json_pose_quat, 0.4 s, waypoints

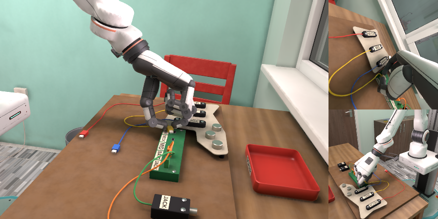R 634 67 799, 13 -32 -94, 93 37 0, 0, tips 25 51 154, 26 81 156, 9 62 94, -14 58 84, -30 57 76. Base. Camera 691 -515 1106, -12 91 -40, 99 15 6
{"arm": {"position": [0.634, 0.067, 0.799], "rotation": [0.145, 0.553, 0.814, -0.100], "gripper": 0.000, "thumb": [0.025, 0.051, 0.154], "index": [0.026, 0.081, 0.156], "middle": [0.009, 0.062, 0.094], "ring": [-0.014, 0.058, 0.084], "little": [-0.030, 0.057, 0.076]}, "base": [0.000, 0.000, 0.000]}

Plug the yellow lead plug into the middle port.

{"arm": {"position": [0.634, 0.067, 0.806], "thumb": [0.026, 0.057, 0.152], "index": [0.027, 0.075, 0.154], "middle": [0.009, 0.064, 0.090], "ring": [-0.015, 0.060, 0.080], "little": [-0.030, 0.059, 0.072]}}
